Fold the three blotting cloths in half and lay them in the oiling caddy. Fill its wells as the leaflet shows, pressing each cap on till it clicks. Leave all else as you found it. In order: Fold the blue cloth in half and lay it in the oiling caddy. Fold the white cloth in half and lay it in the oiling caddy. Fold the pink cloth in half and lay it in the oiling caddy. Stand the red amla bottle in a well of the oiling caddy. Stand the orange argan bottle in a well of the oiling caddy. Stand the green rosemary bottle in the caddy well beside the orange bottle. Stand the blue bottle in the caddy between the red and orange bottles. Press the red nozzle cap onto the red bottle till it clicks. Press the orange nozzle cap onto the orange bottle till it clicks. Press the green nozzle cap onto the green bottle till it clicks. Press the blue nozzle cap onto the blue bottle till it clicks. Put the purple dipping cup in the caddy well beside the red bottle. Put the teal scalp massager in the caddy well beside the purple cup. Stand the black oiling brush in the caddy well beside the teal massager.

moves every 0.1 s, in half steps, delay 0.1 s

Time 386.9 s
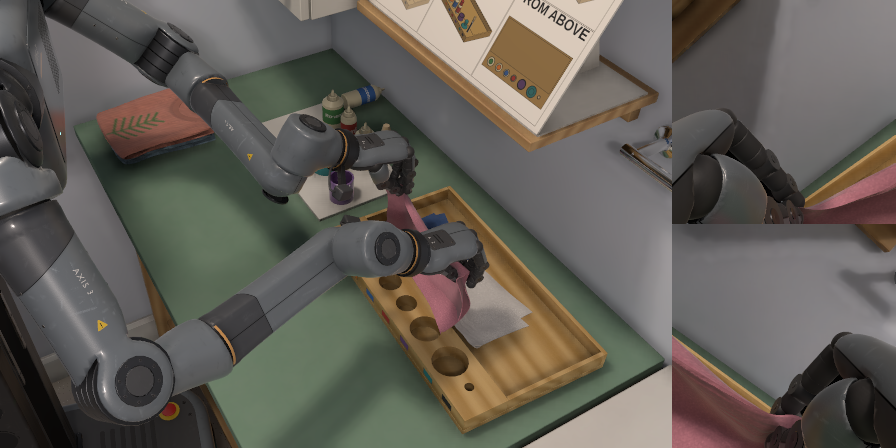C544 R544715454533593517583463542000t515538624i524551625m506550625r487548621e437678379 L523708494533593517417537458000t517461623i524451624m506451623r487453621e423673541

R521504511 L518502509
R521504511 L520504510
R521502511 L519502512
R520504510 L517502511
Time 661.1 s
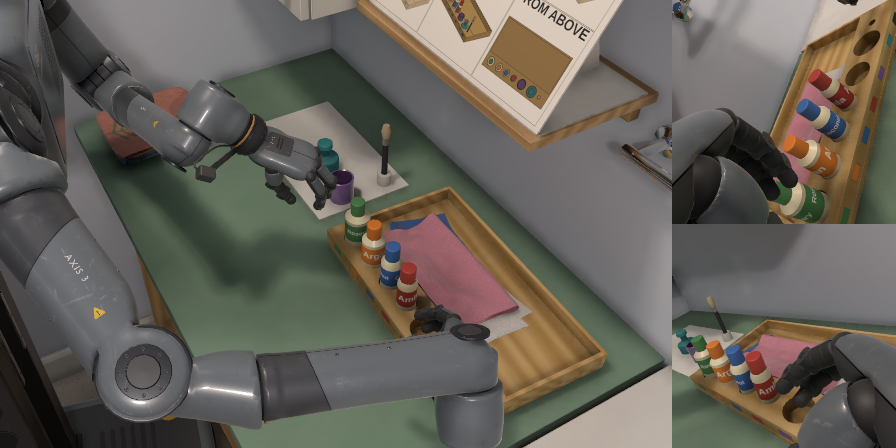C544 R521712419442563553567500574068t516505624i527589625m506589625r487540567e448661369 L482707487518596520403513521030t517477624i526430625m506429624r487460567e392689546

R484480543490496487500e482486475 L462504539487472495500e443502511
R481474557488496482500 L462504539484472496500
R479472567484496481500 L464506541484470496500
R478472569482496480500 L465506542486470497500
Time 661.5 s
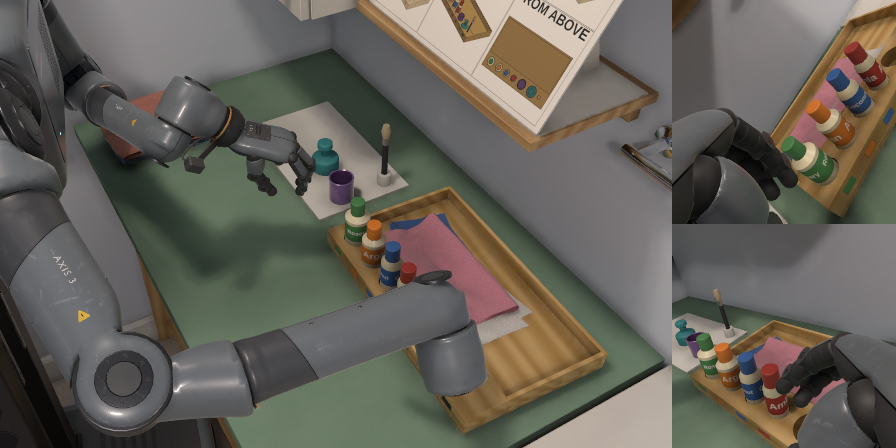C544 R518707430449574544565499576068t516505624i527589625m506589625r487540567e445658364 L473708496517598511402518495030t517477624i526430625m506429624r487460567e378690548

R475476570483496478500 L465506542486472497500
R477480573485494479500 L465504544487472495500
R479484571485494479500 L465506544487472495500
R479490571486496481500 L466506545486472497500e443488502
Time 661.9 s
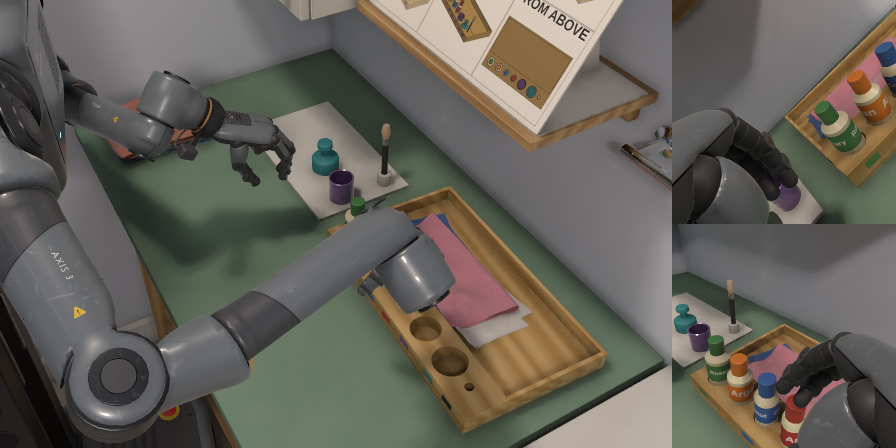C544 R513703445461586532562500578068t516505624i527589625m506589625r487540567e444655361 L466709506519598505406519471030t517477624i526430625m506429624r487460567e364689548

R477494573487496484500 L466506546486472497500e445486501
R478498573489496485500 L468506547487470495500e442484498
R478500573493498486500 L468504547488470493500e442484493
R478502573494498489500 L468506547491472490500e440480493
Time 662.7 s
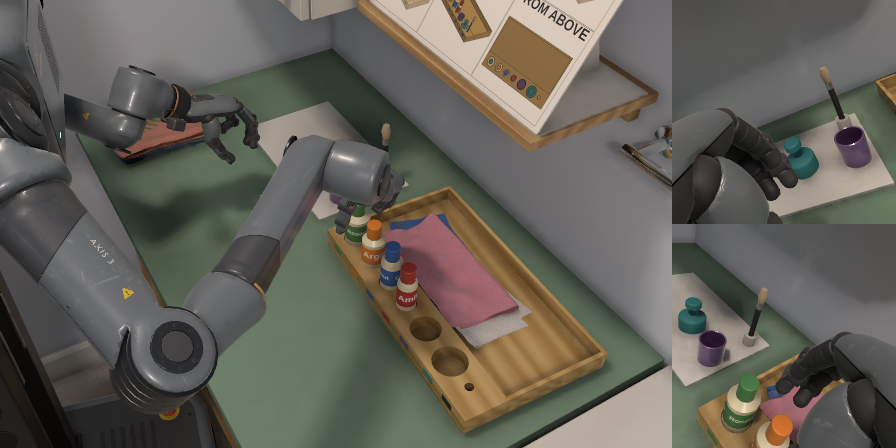C544 R504703477479596516558500581068t516505624i527589625m506589625r487540567e452661373 L452711527533594498431522431030t517477624i526430625m506429624r487460567e338681546

R480508574492498488500 L470506552495472485500
R481508572492498488500 L472506553495470485500e462476487
R484510571494496489500 L473506556493470484500e467478486
R484510571494496489500 L473508556493472484500e468480483
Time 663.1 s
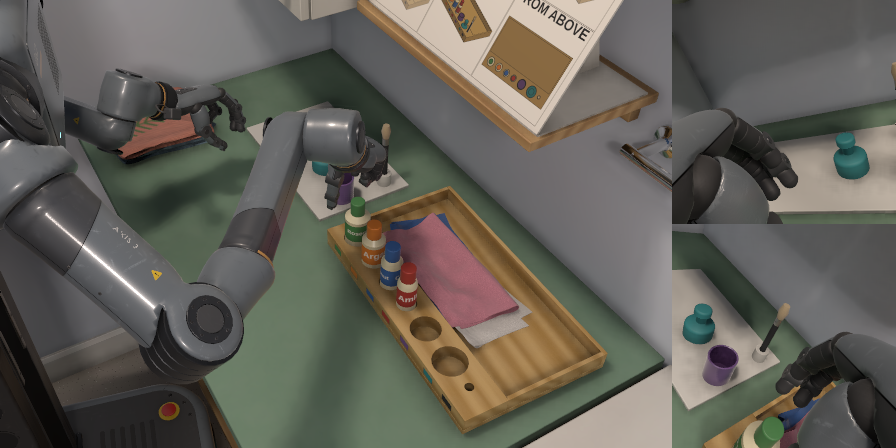C544 R501705493487599509557500582068t516505624i527589625m506589625r487540567e457665385 L446713539543590503452526416030t517477624i526430625m506429624r487460567e328675543

R484512569494498489500 L473508556495472485500e473484480
R487514568496498490500 L474506558495472485500e478488480
R490518567497498492500 L475506555495474487500e482490480
R490524565496500494500 L484504533497482492500e490496487
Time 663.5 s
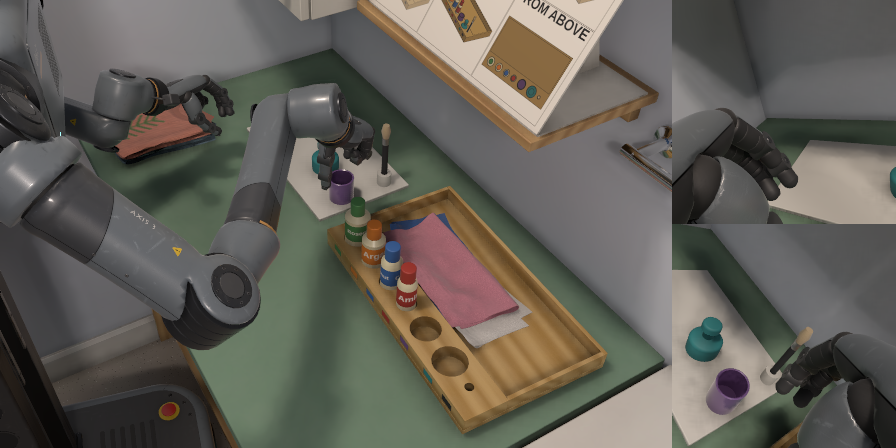C544 R498708509494600504555500584068t516505624i527589625m506589625r487540567e460669399 L440714552552585509473526407030t517477624i526430625m506429624r487460567e321671539

R492530566498500495500 L495502511
R492536566498498495500
R494536562498498495500
R497534555498500495500
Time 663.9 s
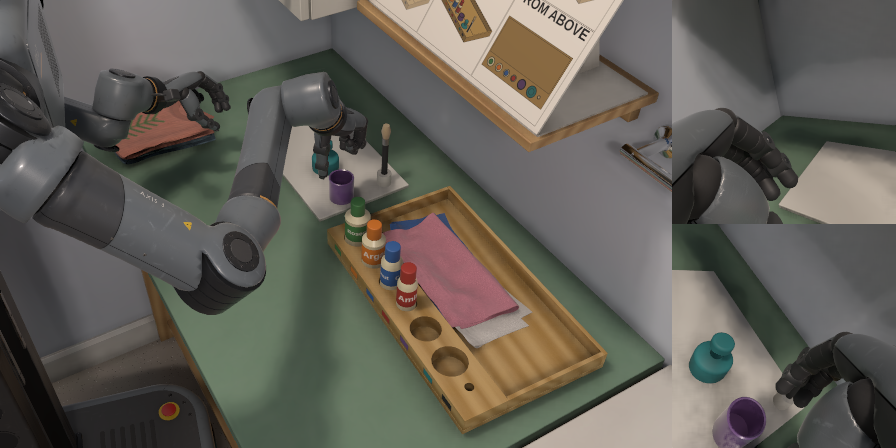C544 R497716524497600501554501584068t516505624i527589625m506589625r487540567e460670414 L439714555554584511479526406030t517477624i526430625m506429624r487460567e320670538

R499528545500500496500
R497522533
R498514521501500498500
R500508511
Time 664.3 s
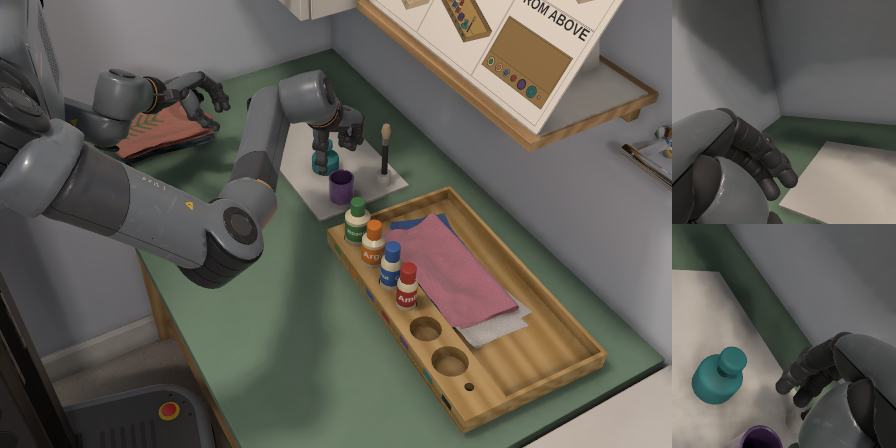C544 R496721532500600500554500584068t516505624i527589625m506589625r487540567e459671425 L439715555554584511479526406030t517477624i526430625m506429624r487460567e320671538

hold
hold
hold
R502504496
R504508495
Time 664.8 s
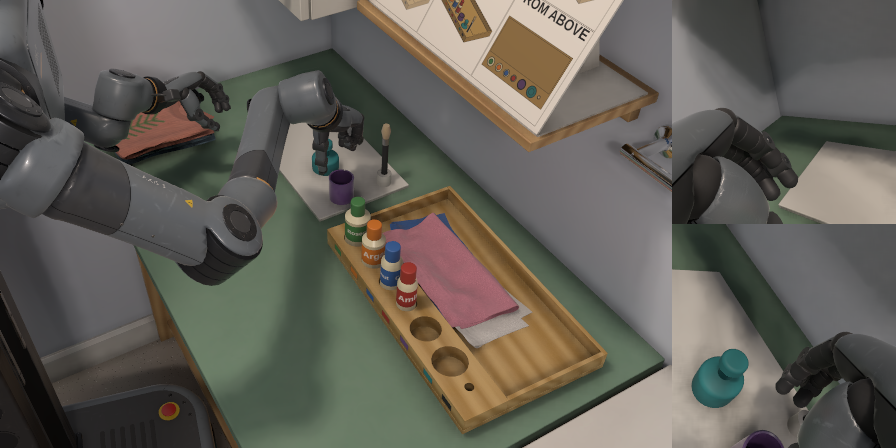C544 R497722534500600500554500584068t516505624i527589625m506589625r487540567e459671426 L439714555554584511479526406030t517477624i526430625m506429624r487460567e320671538

R507510494
R509512493
R512518492
R510522491
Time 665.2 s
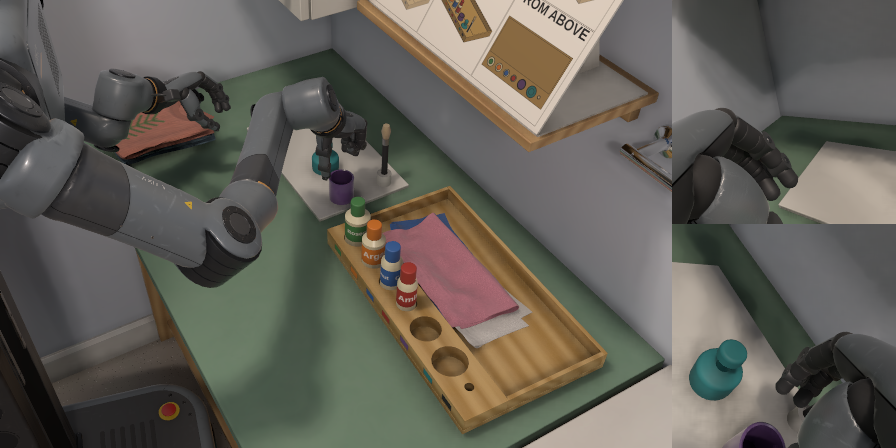C544 R498725532500600500554500584068t516505624i527589625m506589625r487540567e458671426 L439714555554584511479526406030t517477624i526430625m506429624r487460567e320671538

R507524494e501498498
R503524497
R503524499
R500526500
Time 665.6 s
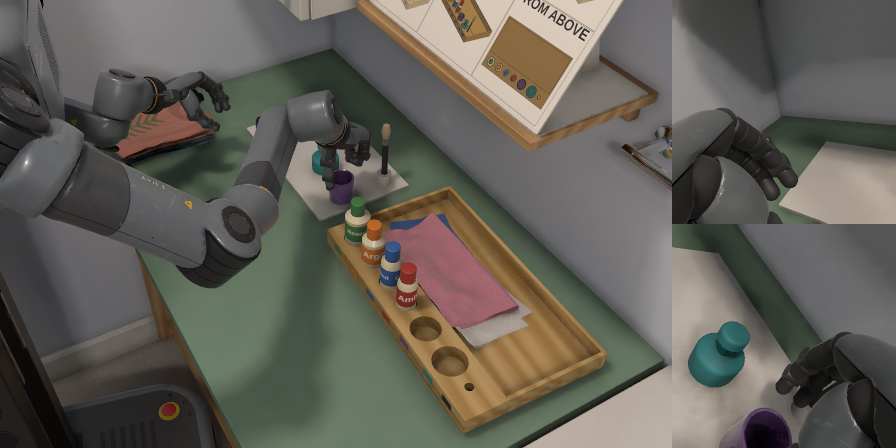C544 R500729531500600500554500584068t516505624i527589625m506589625r487540567e458671426 L439714555554584511479526406030t517477624i526430625m506429624r487460567e320670538

R500522500
R500518500
R500514500
R500510500
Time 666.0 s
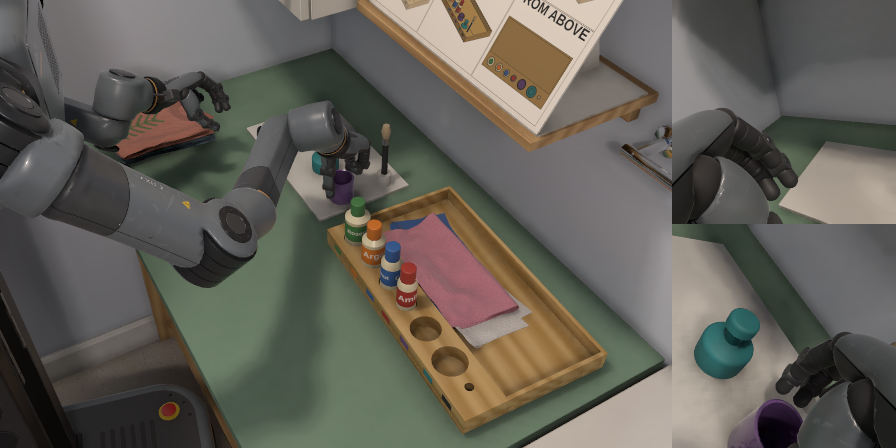C544 R500735531500600500554500584068t516505624i527589625m506589625r487540567e457673427 L439714555554584511479526406030t517477624i526430625m506429624r487460567e320670538

hold
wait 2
Rt500504500i500495500m500495500
hold
Rt500504500m500495500
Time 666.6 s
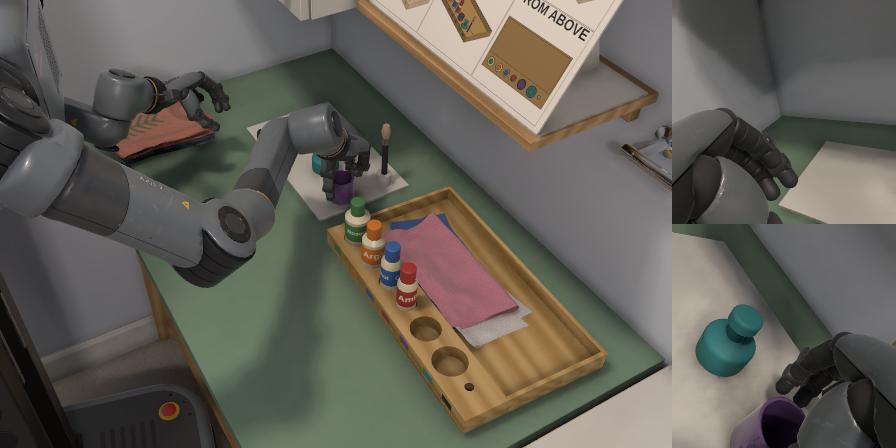C544 R500736531500600500554500584068t516505624i527589625m506589625r487540567e456673427 L439714555554584511479526406030t517477624i526430625m506429624r487460567e320670538

Rt500504500i500495500m500495500
Rt500504500i500495500m500495500
Ri500495500m500495500
Rt500504500i500495500m500494500
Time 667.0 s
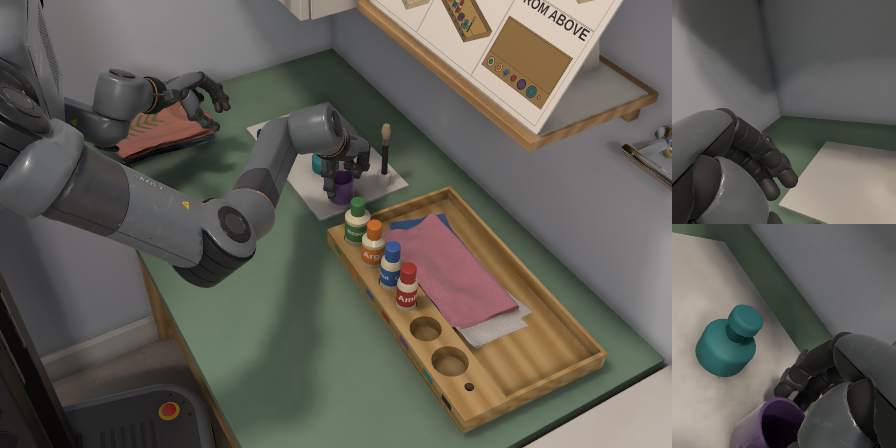C544 R500736531500600500554500584055t517510624i527581625m506582625r487540567e456673427 L439714555554584511479526406030t517477624i526430625m506429624r487460567e320670538

Rt500504500i500495500m500494500
Rt500504500i500495500m500494500
Rt500504500i500495500m500494500
Rt500504500i500499500m500494500
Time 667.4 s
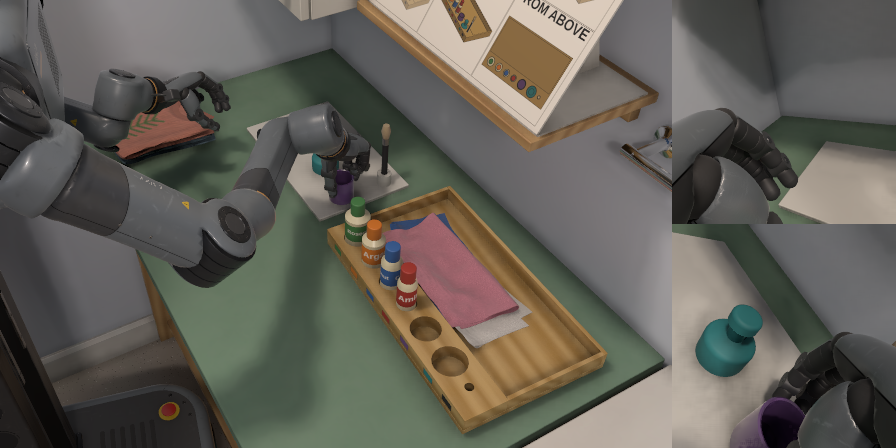C544 R500736531500600500554500584046t517514624i526576625m506576625r487540567e456673427 L439714555554584511479526406030t517477624i526430625m506429624r487460567e320670538

Rt500499500m500497500
Rt501505499i500497499m500498498r500500499
Rt501511499i500494499m500496498r500500497
Rt501515498i499493499m500494498
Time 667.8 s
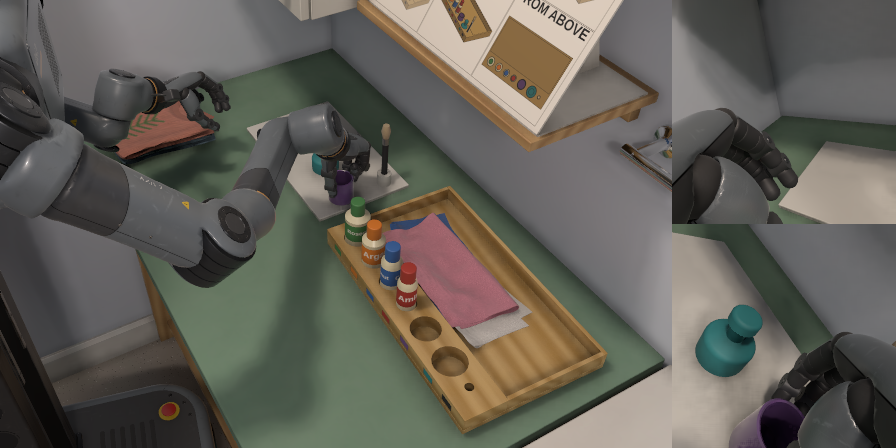C544 R500736531500600500554500584043t517514624i526575625m506572625r487540567e456673427 L439714555554584511479526406030t517477624i526430625m506429624r487460567e320670538

Rr500500497
Rt501514498i499492499m500493498r500500497
Rr500500497
Rr500500497
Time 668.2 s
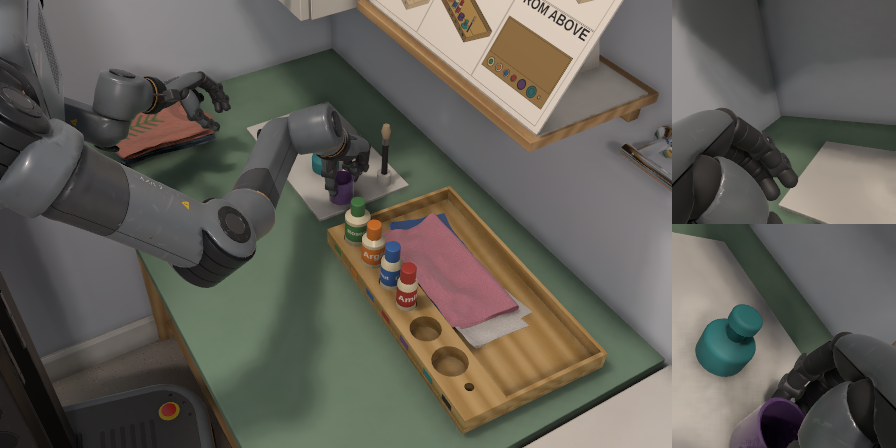C544 R500736531500600500554500584040t517516624i526574625m506572625r487540562e456673427 L439714555554584511479526406030t517477624i526430625m506429624r487460567e320670538

hold
Rr500501497
R500494500
R498484499
R499468497t501514498r500501498
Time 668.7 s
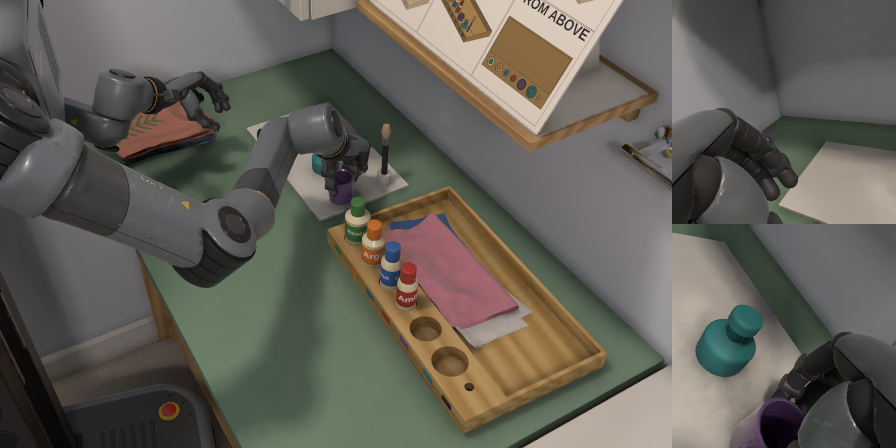C544 R500736531500600500554500584040t517516624i526574625m506571625r487541559e456673427 L439714555554584511479526406030t517477624i526430625m506429624r487460567e320670538

R500456496
R497448492
R495440487
R494434474500502500500
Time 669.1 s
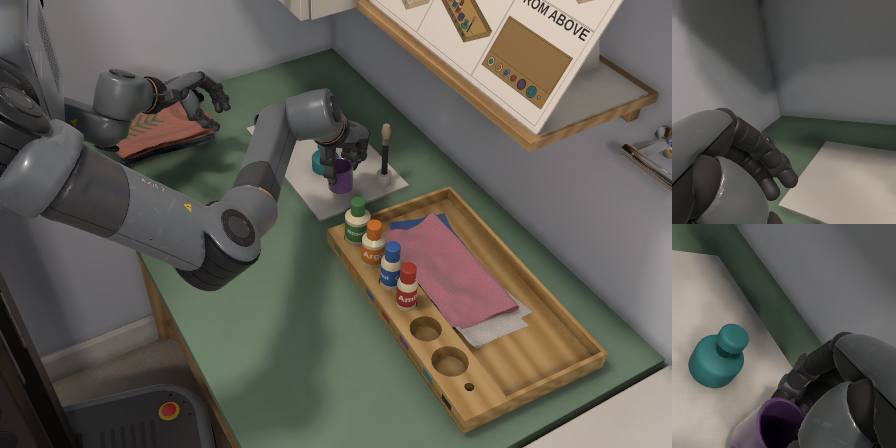C544 R499726530500600501554499584040t517516624i526574625m506571625r487542557e458672424 L439714555554584511479526406030t517477624i526430625m506429624r487460567e320670538

R491432459500504500500
R492434447499506502500
R491440438e511488442
R495450433497504501500e508486438
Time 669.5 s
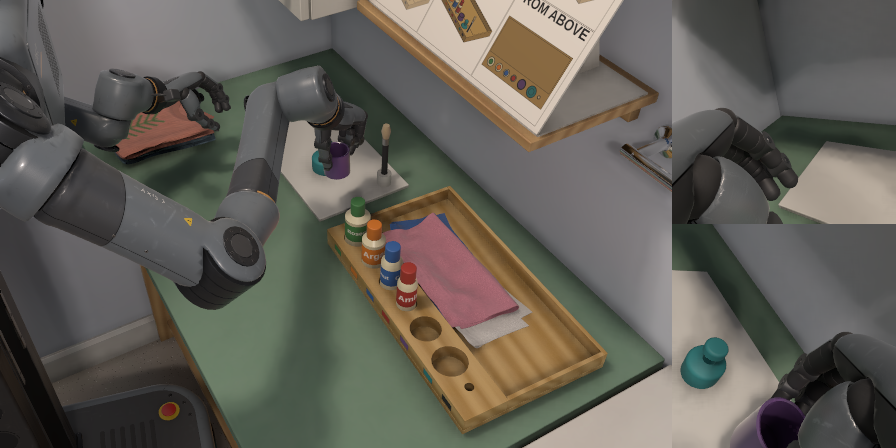C544 R497711522500600501556499583040t517516624i526574625m506571625r487542557e460670414 L439715555554584511479526406030t517477624i526430625m506429624r487460567e320670538

R501462434497506501500e501490440
R507476436499504502500
R514488439499504502500
R521496439500504500500
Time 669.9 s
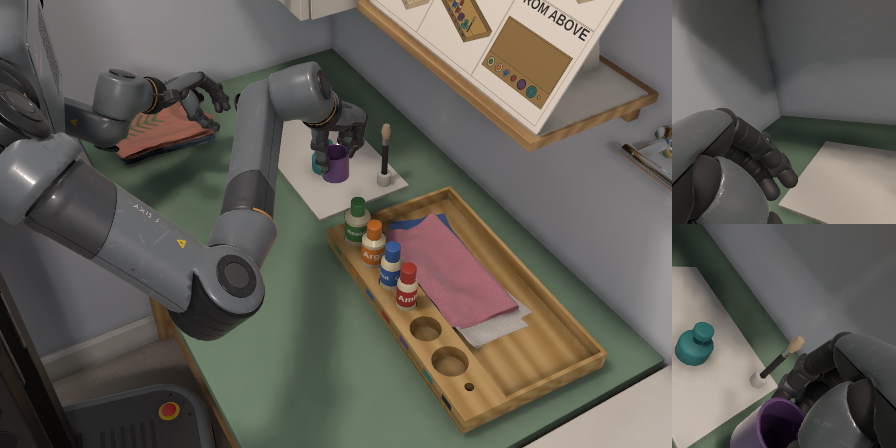C544 R497703507500600501559499581040t517516624i526574625m506571625r487542557e461668401 L439715555554584511479526406030t517477624i526430625m506429624r487460567e320670538

R526498437500506500500
R527500433499506502500
R531500430499504502500
R533500429500504500500
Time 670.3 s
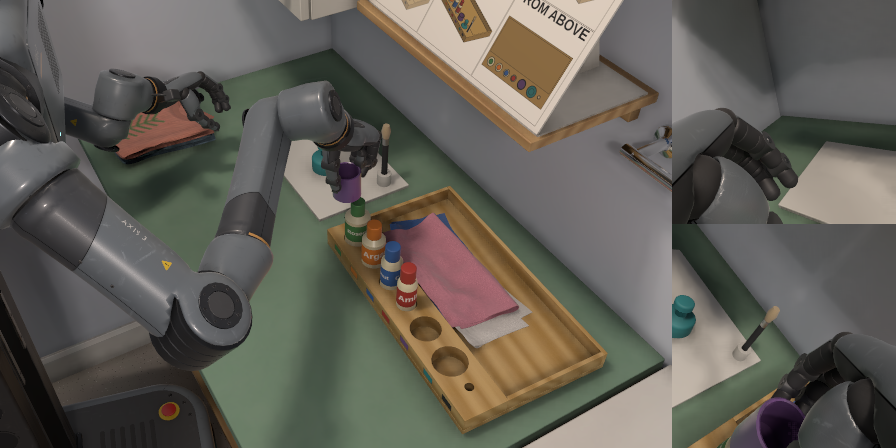C544 R502702493500600501562499578040t517516624i526574625m506571625r487542557e458666389 L439714555554584511479526406030t517477624i526430625m506429624r487460567e320670538

R533500429500504500500
R537500426499506502500
R539500427500506500500
R539500427498506499500
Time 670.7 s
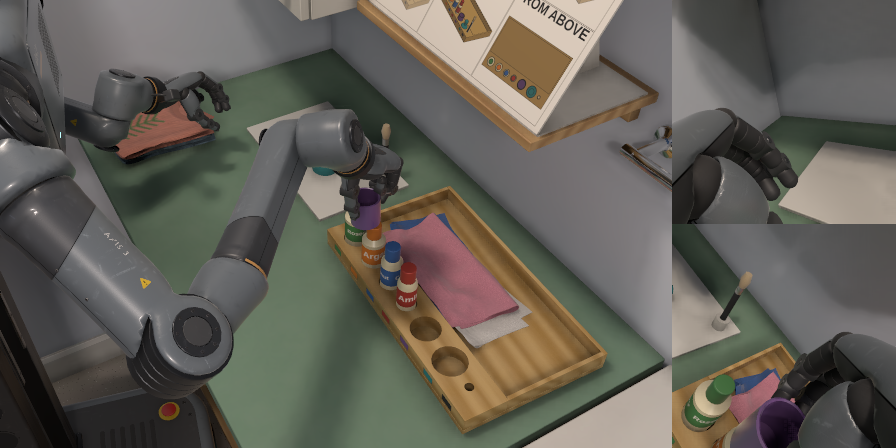C544 R510702477500600501565500576040t517516624i526574625m506571625r487542557e455663378 L439714555554584511479526406030t517477624i526430625m506429624r487460567e320670538

R538498429
R538500434500504500500e489470463
R537500437500506500500
R540506439500506500500
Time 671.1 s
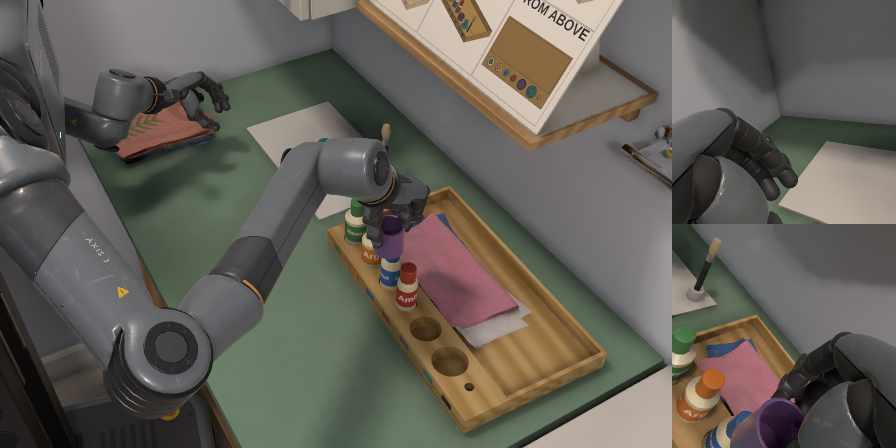C544 R517702463500600500567500574040t517516624i526574625m506571625r487542557e451657369 L439714555554584511479526406030t517477624i526430625m506429624r487460567e320670538

R545516438500504500500
R548528442500504500500
R545542447500504500500
R534552464500504500500
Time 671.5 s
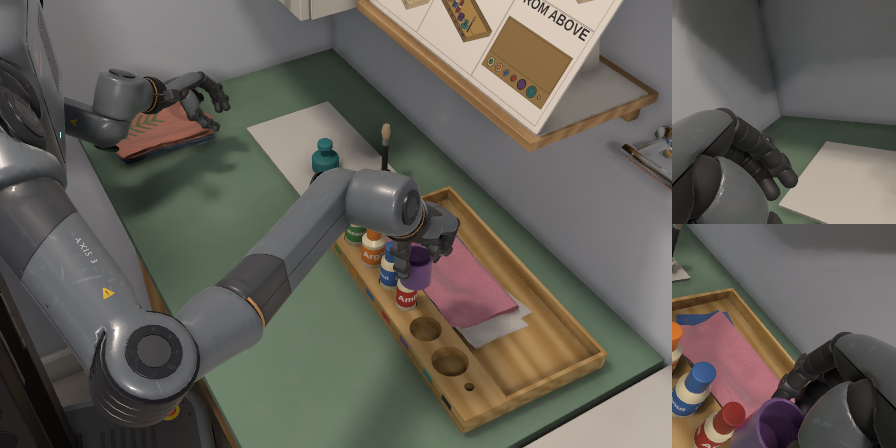C544 R528705448500600501570500571040t517516624i526574625m506571625r487542557e450654365 L439714555554584511479526406030t517477624i526430625m506429624r487460567e320670538

R517558485
R505558498
R500554506
R497546507
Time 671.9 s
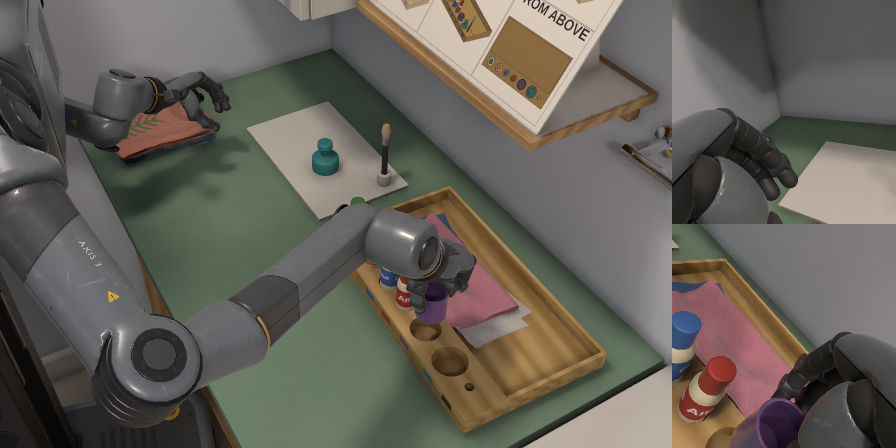C544 R533716443499600501571500570040t517516624i526574625m506571625r487542557e449657367 L439714555554584511479526406030t517477624i526430625m506429624r487460567e320670538

R494536508
R495522507
hold
hold
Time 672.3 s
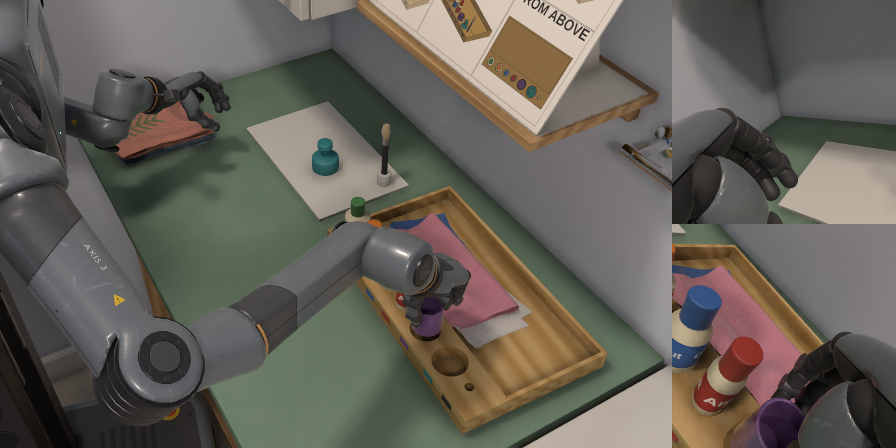C544 R532726445500600501571500570040t517516624i526574625m506571625r487542557e449661370 L439714555554584511479526406030t517477624i526430625m506429624r487460567e320670538

R500500500
R500500500
hold
R500500500
R500504500501500503500
R498506499503500503500
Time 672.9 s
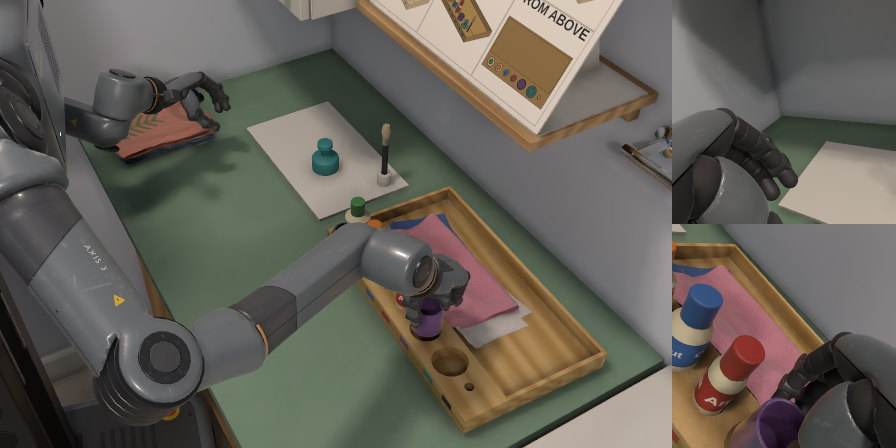C544 R532726445500600501571500570040t517516624i526574625m506571625r487542557e449661370 L439714555554584511479526406030t517477624i526430625m506429624r487460567e320670538

R500508500
R501510498
R500512500
R500514500
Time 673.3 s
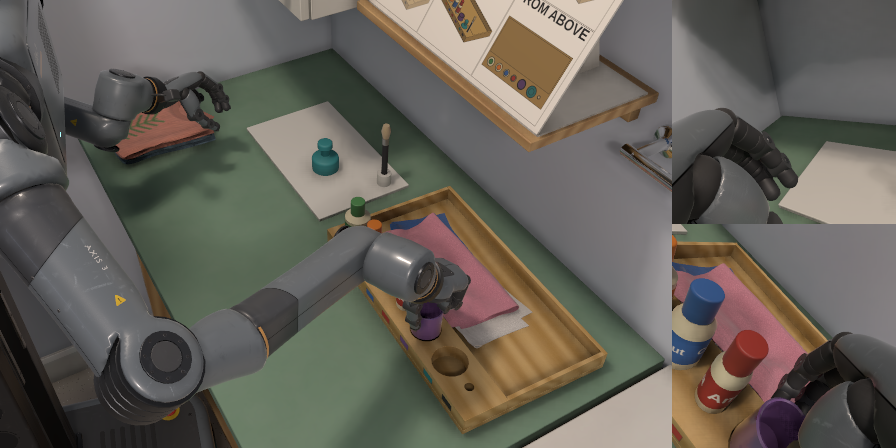C544 R532728445498600502571500570040t517516624i526574625m506571625r487542557e449662370 L439714555554584511479526406030t517477624i526430625m506429624r487460567e320670538

R500514500
R500512500
R500512500
R498512499
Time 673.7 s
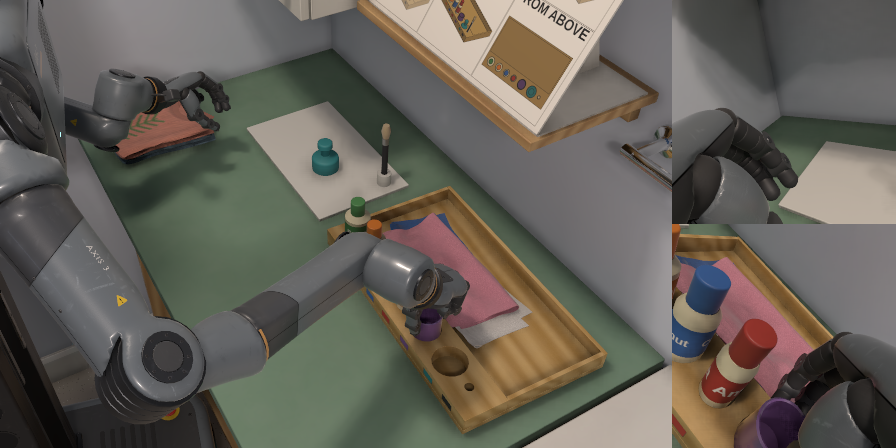C544 R532731445498600502571500570040t517516624i526574625m506571625r487542557e449663371 L439714555554584511479526406030t517477624i526430625m506429624r487460567e320670538

R498512499
R500512500
R500508500
R500504500
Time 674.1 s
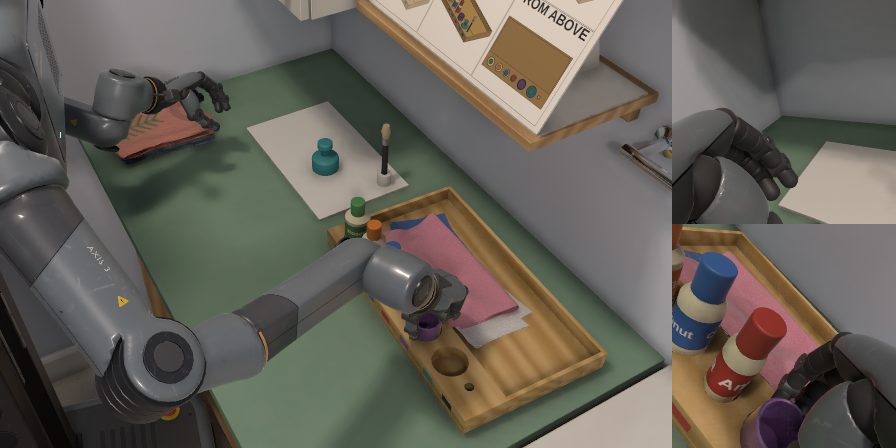C544 R532734445498600502571500570040t517516624i526574625m506571625r487542557e448664372 L439714555554584511479526406030t517477624i526430625m506429624r487460567e320670538

R500504500
hold
Rm500494499r500501500
hold
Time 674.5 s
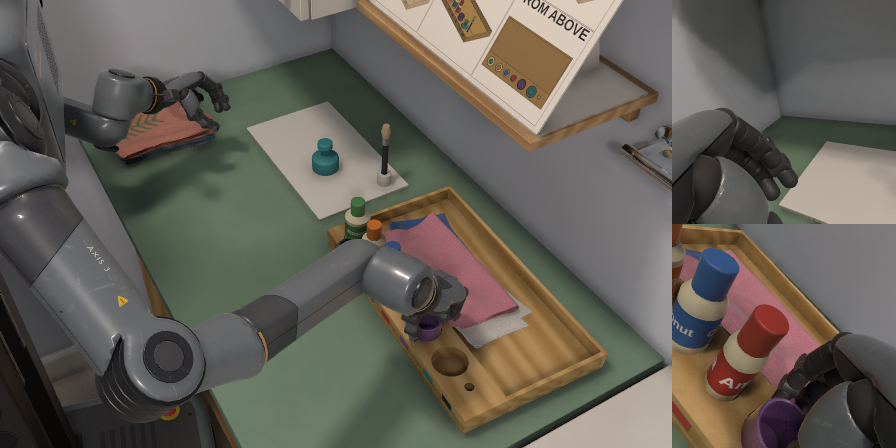C544 R532734445498600502571500570040t517516624i526573625m506571625r486543556e448664373 L439714555554584511479526406030t517477624i526430625m506429624r487460567e320670538

hold
R500502500t500507499i500496499m500497499
Rt500501500i500500501m500500499r500499500
R500500500t500499500i500501500m500501500
R498498499t500499500i500502500m500502500
Rt500498500i500502499m500502500
R500496500t500497500i500503500m500503500
R500492500t500495500i501506500m500509500r500499504
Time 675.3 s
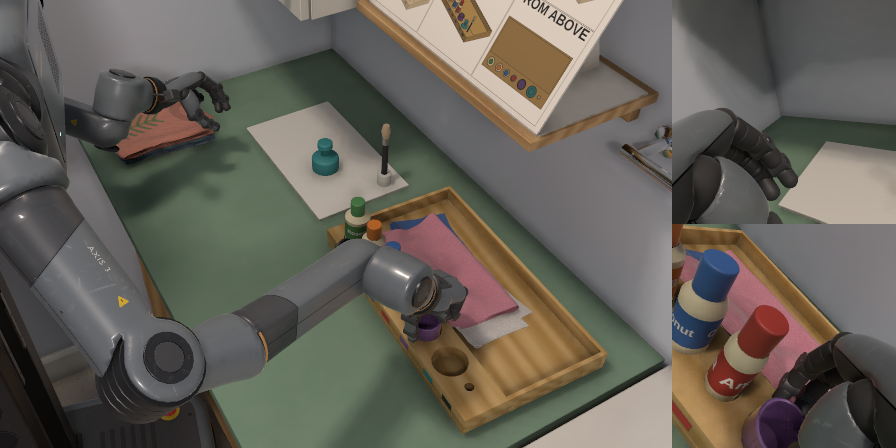C544 R532734445498600502571500570045t516513624i526576625m506574625r487542557e448664372 L439714555554584511479526406030t517477624i526430625m506429624r487460567e320670538

R500482500t500497500m500508500r500498506
R502458496t501500500r500499508
R502432496
R494420500r500500504
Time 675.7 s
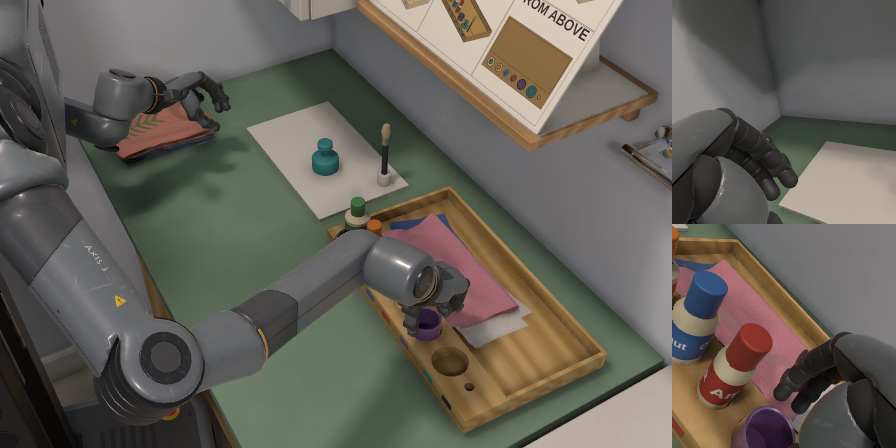C544 R532727444499600502571500570055t517510624i527581625m506582625r487540563e448662371 L439714555554584511479526406030t517477624i526430625m506429624r487460567e320670538

R482424506499498502500t500501500
R469436518499496502500
R462448530500494500500r500500501
R462470540500494500500
